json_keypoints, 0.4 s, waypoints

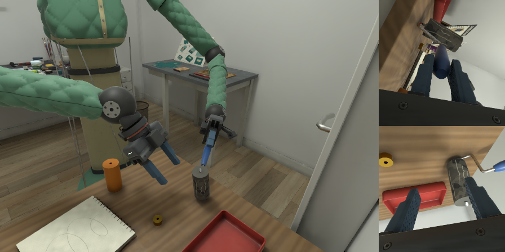R 849 75 108, 38 46 -80, -62 77 15, 63. L 768 252 77, 77 -62 -12, 22 7 97, 23. Base. Camera 1246 -83 472, -77 42 -48, 46 89 3
{"right": {"points": [803.9, 20.1, 204.3, 875.0, 43.1, 101.8, 823.9, 106.7, 113.8]}, "left": {"points": [675.3, 327.1, 91.5, 772.5, 253.7, 97.5, 763.2, 250.5, 55.6]}, "base": [0.0, 0.0, 0.000]}

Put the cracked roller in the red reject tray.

{"right": {"points": [804.0, 49.5, 179.9, 895.9, 96.8, 106.3, 836.8, 153.6, 115.1]}, "left": {"points": [675.1, 326.8, 91.4, 771.5, 253.3, 93.0, 764.2, 250.8, 60.1]}, "base": [0.0, 0.0, -0.001]}
